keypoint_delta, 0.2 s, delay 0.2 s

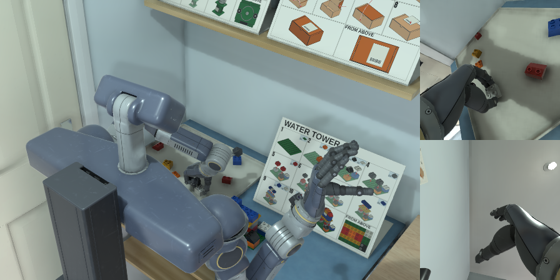R 317 699 882, 91 -42 -8, -40 -90 16, 96, tips 15 -12 123, 21 106 124, 4 106 125, -13 107 122, -28 104 102. L -25 1205 1413, 0 100 0, 61 0 -79, 26, tips 15 -27 124, 24 -67 125, 7 -68 125, -10 -40 64, -21 -40 57. Base. Camera 1229, 0 58 82, 100 -1 0

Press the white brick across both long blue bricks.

R500500500t500500500i500500500r500500500 L501488498491500510513500489t504465485i497520493m499518492r500500495l501500497 B500500500
